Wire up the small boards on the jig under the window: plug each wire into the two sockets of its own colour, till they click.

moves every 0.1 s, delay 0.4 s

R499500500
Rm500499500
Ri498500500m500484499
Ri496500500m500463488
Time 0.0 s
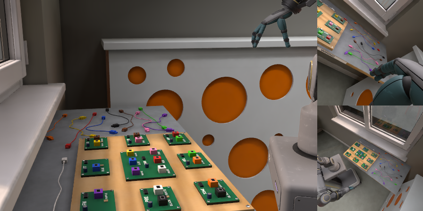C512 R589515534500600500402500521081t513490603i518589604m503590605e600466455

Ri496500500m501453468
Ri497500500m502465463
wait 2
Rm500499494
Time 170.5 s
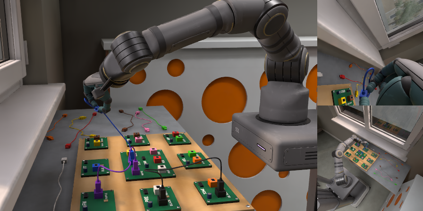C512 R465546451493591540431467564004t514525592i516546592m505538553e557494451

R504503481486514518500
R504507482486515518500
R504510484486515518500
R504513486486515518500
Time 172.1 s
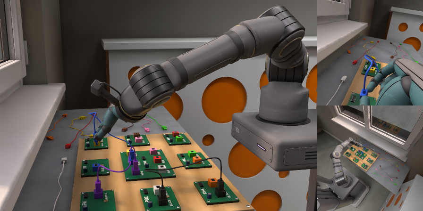C512 R467560435439579508501491600004t515525592i516546592m505538553e563504442

hold
hold
hold
R499500501501499501500
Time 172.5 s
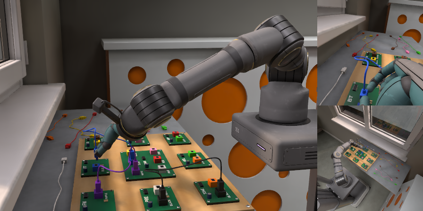C512 R467569435437577507504494600004t515525592i516546592m505538553e563509441

R499501501501498503500
R499503501502497504500
R499503501501496505500
R499503501
R499503501
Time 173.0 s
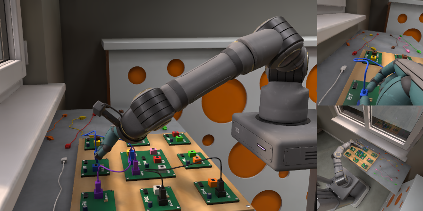C512 R467569435437577507503493600004t515525592i516546592m505538553e563509441

R499503501
R499503501
hold
R500502501
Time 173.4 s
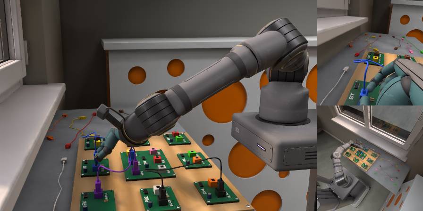C512 R467570435433574506500492600004t515525592i516546592m505538553e564510440

R500501501
hold
hold
Rt501515492i502488493
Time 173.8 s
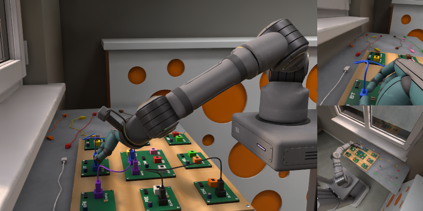C512 R467571435433574506500492600004t515525592i516546592m505538553e565510440

R499501501501500500500t502521487i504483488
R499502501502499500500t503524486i504481486
R499503501503497500500t503524485
R499505501504496500500
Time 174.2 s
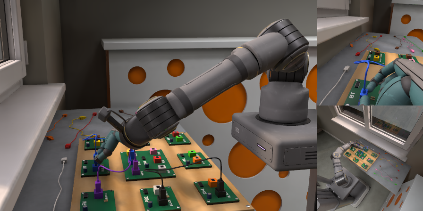C512 R467571435433574506500492600004t515525592i516546592m505538553e565510440

R499506501504495499500i504481485
R499507501504496499500
R498508502504496499500
R498509502
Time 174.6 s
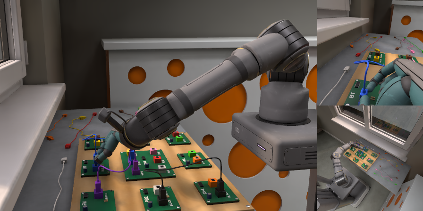C512 R467571435433574506499491600004t515526592i516546592m505538553e565511439

R498509502
R498509502
R497509502
R497509502
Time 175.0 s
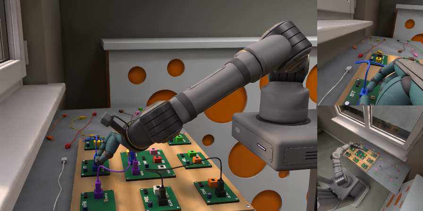C512 R467572435432574506494487599004t516526592i516546592m505538553e566511439

R497511502
R497512502
R497513502
hold
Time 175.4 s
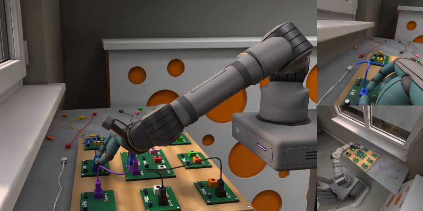C512 R467573435432573506493485599004t516526592i516546592m505538553e566512439

hold
hold
R499505501t500512494i502489494
R500499499500500500500t499500500i500499500
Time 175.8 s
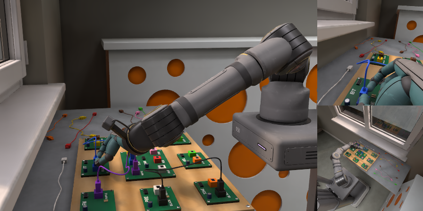C512 R467573435432573506493485599004t517526591i516547592m505538553e566513439

R500497499t500499500i501500500
Rt499498500i500502500
Rt499497500i500502500
R500498500t500496500i500502499
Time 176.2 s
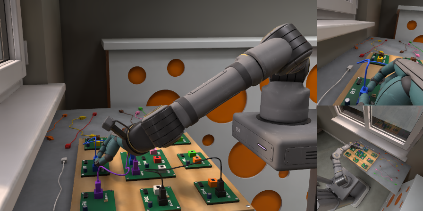C512 R467574435432573506493485599004t518526590i515547592m505538553e566513439

R502495500t500498500i500502499
R506490500t500500501
R511483500t500501500i500501500
R514478500t499501500i499503500m500499503
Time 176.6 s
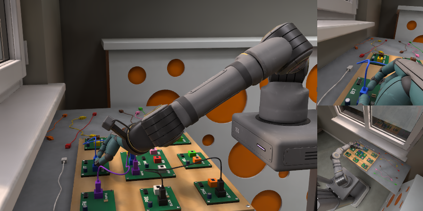C512 R467573435432573506493485599007t517524590i516550592m505538553e567512438

R514476500t498501499m500499506
R513478500t498501500m500499506
R509485501m500500505
Rt499501500m500500504
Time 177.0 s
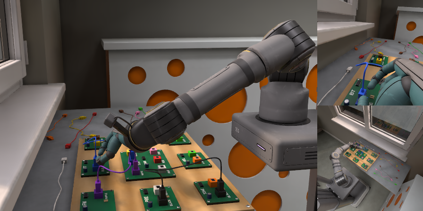C512 R468571434432573506492485599009t517523591i516552591m505538553e568510438

hold
Ri500499500
hold
hold
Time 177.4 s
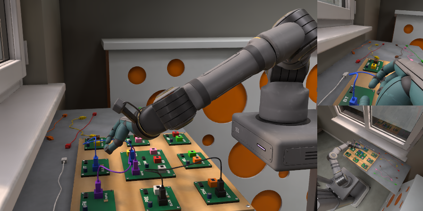C512 R472564434432573506492485599009t515524591i515554591m505536559e572505439

R499491500t500497500i500503500
R499482500
R499465500501498499500
R500454504503496498500
R499451517506492496500
R498458534510489493500
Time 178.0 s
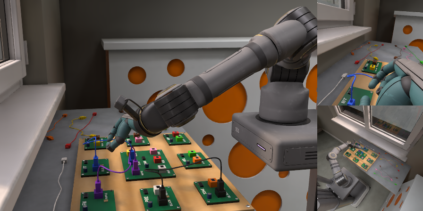C512 R473563434432573506493485599008t515524590i515554591m505536562e573504439

R496471551513486491500
R495485562515484490500
R495494568515482489500
R495498570516482489500
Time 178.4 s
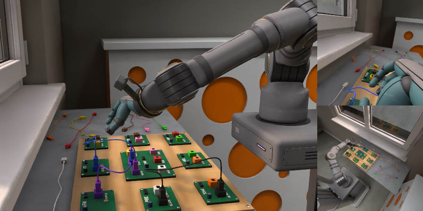C512 R473552435433574505489483598012t515522590i515557591m505536562e575498441

R496499571516482489500
R496500571516482489500
R496500570516482489500
R496500570515482489500
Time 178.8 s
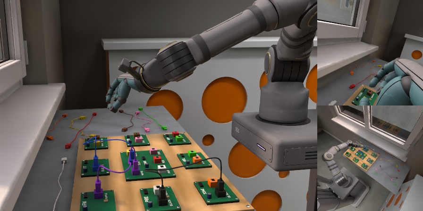C512 R471545451439579506472472592012t515522590i515557591m505536562e579487446

R496500570515482489500
R496500571515482489500
R495500570516482489500
R495500571516482489500e473532481
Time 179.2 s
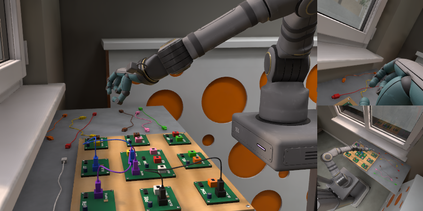C512 R470545472447584509452462579012t515522590i515557591m505536562e580482451

R496500570516482489500
R496499570515482489500
R496500569515482489500e447543496
R495499569515482490500e443534511
